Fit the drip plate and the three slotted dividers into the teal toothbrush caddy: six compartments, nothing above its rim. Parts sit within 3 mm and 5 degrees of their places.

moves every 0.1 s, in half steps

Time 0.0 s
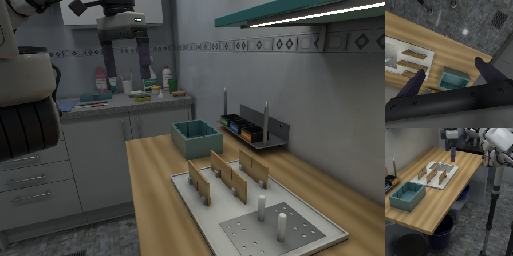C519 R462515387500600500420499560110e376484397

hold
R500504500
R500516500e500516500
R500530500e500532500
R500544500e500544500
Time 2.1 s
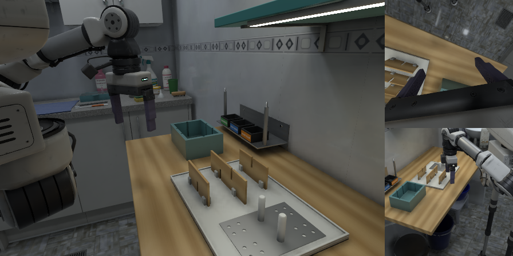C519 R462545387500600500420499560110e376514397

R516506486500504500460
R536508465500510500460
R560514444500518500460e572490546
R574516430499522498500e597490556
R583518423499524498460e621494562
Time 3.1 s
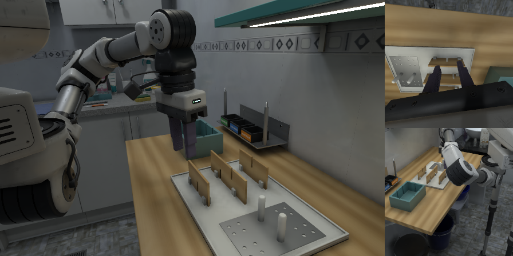C519 R495552358504600503443500582035e428512417

R596520431509522484500e640514493
R599520434510522481500e630512482
R601524438508522482500e628526477
R594528442505520485500e610522470
R575528455504514492500e581516472
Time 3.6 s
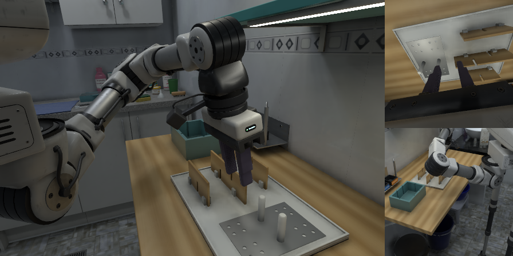C519 R520558341518598508461500592035e462516412

R551524471501510497500e551506477
R527514486
hold
hold
hold
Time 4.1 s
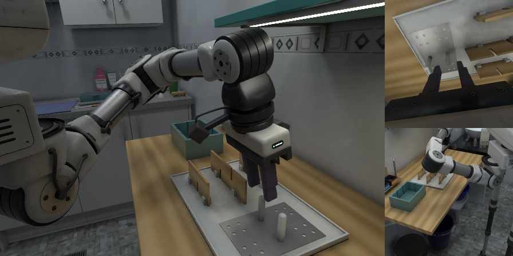C519 R527561337519598508465500594035e469517409

hold
R500516500497500510500
R502530499492500520500
R502540499489500528500
R502536499491500527464
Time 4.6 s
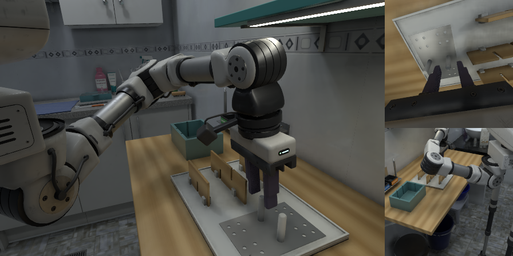C519 R527566337508600503465500593035e472521409

R501526497494500517500
R500514500
R498506501
R500502500
hold
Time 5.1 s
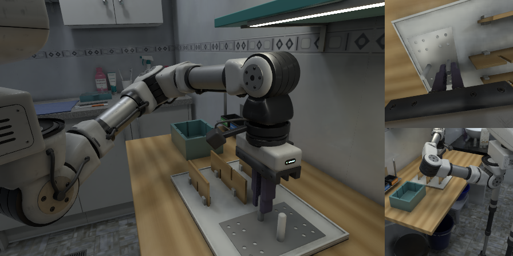C519 R528569337500600500464500593011e474524409

hold
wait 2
R500486500
R497472499
R485472493496496495500
R470480488493494488500
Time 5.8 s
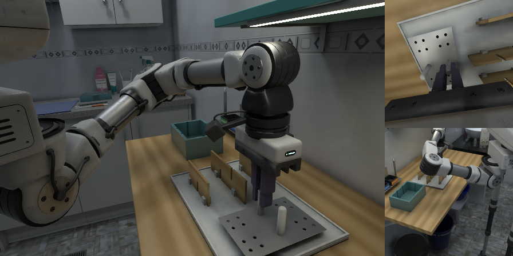C519 R526565336501600499464501593010e473522409

R464476488490490478500
R462460495487486475500
R462442512485478478500
R463434533486474486500
R459442558491468499500
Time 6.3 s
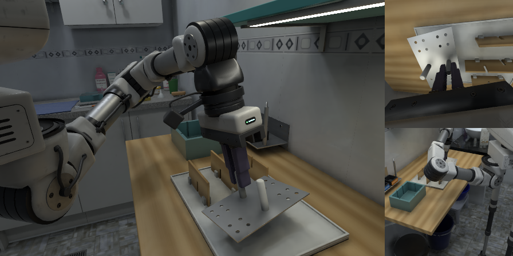C519 R517554338521597491452518586010e457521416

R456456578495462508500
R455472593498456511500
R456484601500454513500
R460492606500454513500
R463494607502454510500
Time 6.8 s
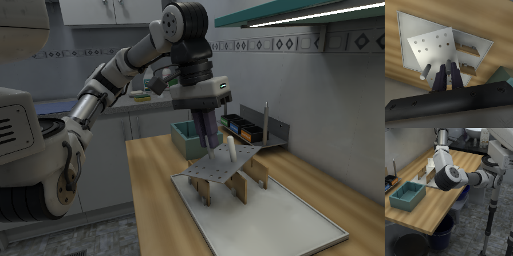C519 R505547361516599495422515561010e434522421

R468498610500454506500
R470500609500454506500
R474502610498452507500e425502493
R477502611499452509500e422470478
R481502611500452511500e435464475
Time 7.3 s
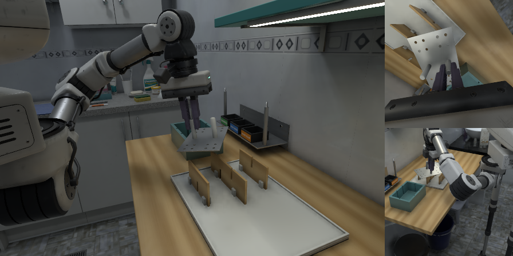C519 R497547389510599499403510524010e413523420

R486502612500452511500e460478483
R489508610499452509500e478492491
R491512608499452509500
R491516597500458506500
R494518583500464506500
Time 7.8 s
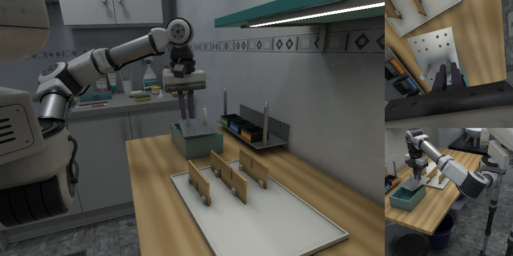C519 R494549416502600500402502482010e407520417

R496516563499472504500
R497514544501480502500
R499508522500490500500
R501502508500496500500
hold
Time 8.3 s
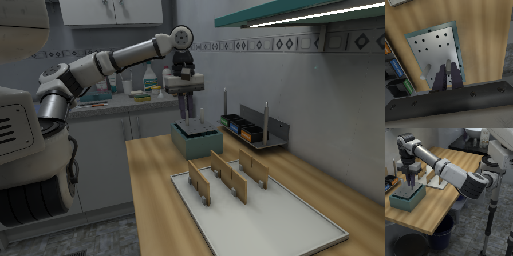C519 R493552426500600500406500467010e407520417

hold
R500502500505500496500
R498502501510500492500
R496504501510500492500
R497508499
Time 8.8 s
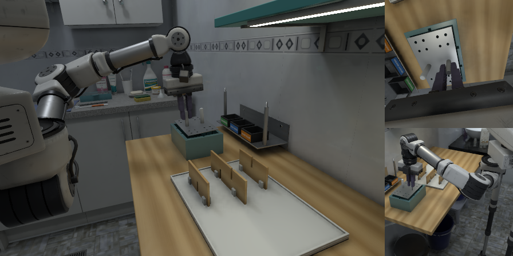C519 R493553426504600505406505467010e404521416

R499512498502500499500
R499512498502500499500
R499508496
R498508494498500501500
R499512496497500503500
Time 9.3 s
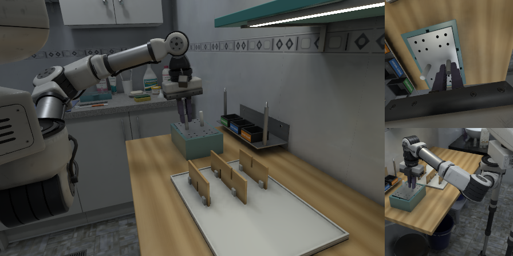C519 R492555426504600506406506467010e403522417

R501518502493500505500
R503528503491500505500
R503536503491500505500
R503542501
R500542500
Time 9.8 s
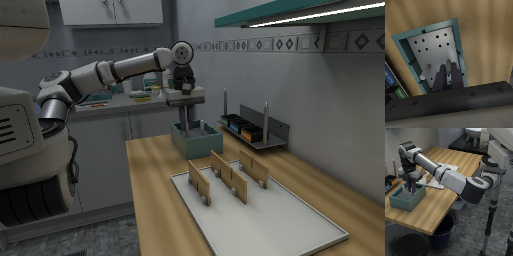C519 R493563426500600500406500467010e405525419

R500536500
R500530500
R500518500
hold
hold
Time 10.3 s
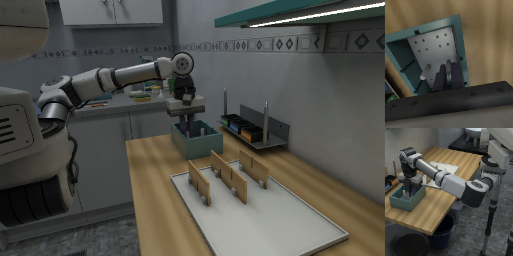C519 R493569426500600500406500467010e404528419

R500504500500500500510
R500504500500500500506
hold
R500502500
R498488501
R500466500
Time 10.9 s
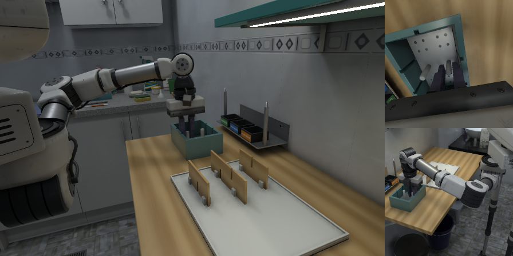C519 R493569426500600500406500467016e404528419

R501446497
R506436493498500501500
R514446480496500499500
R530466461490500495500
R548486438483500494513
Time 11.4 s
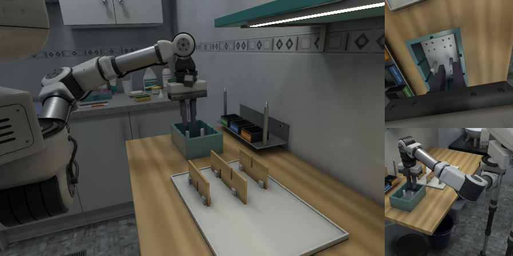C519 R496556422502600497406500467016e408523418

R562498420478498493500
R570502406476498492500e555506512
R572504401474498493500e557508511
R573504403473500491500e557514511
R573504403473498491500
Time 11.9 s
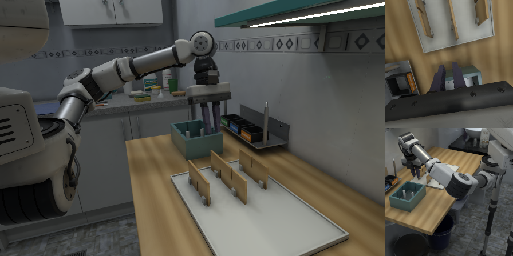C519 R514556399508597476406500466016e422525421

R572504405475498490500
R572506405475498490500
R561508418478500491500
R546508439483500494500
R529506462490498495500
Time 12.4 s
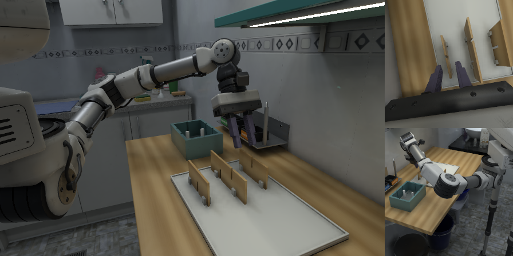C519 R530558378515589458406500465029e436530423

R513502483495498498500
hold
hold
hold
R500514500515500505500
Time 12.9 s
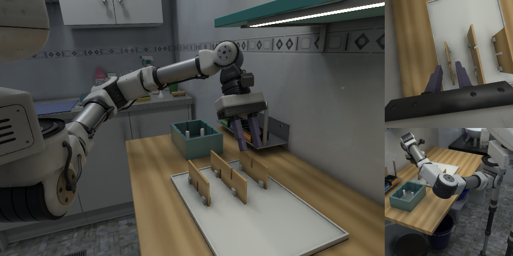C519 R532558375517588456407500464029e438531423

R500526500529500511500
R499532498539500513500
R499532498540500515500e539458479
R498532501544500516500e554476480
R499530498545500518470e564492483
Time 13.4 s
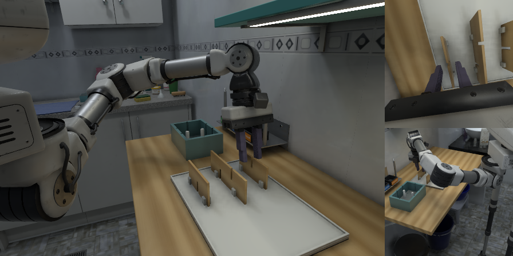C519 R532566375505599486407500464029e446522419

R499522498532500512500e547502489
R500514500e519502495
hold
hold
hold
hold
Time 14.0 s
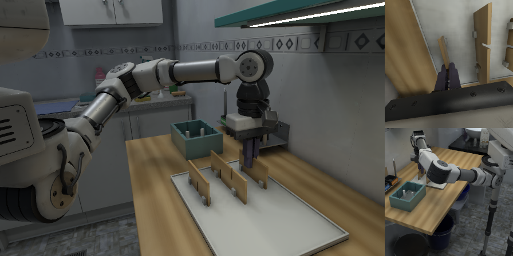C519 R531569375500600500407500464004e452522417

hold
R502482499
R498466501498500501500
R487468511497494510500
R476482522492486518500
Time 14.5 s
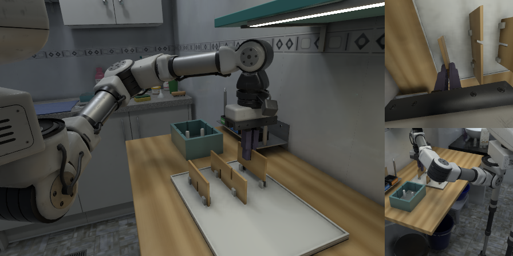C519 R530564377496600498408496461005e452520417

R468492529484476525500
R464494535478470527500
R467494538475464524500
R474490535474460516500
R482484532478458510500
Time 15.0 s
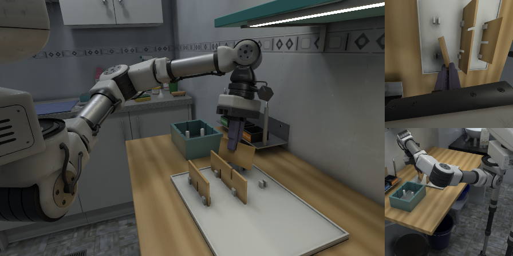C519 R522562385482595474426469440003e447523419

R486476533486456507500
R485468535494458507500
R482462538502456506500
R471454555513450506500
R462452576522442507500
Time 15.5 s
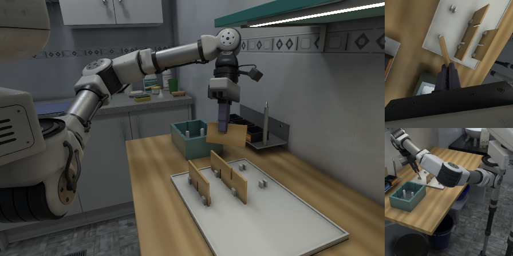C519 R516552397490594469459467415003e436518419

R453460592527438505500e429466488
R447474600531438504500e428478488
R443490606530440502500e425482487
R444500604530442500500e431500491
R447510594525448499500e439510497
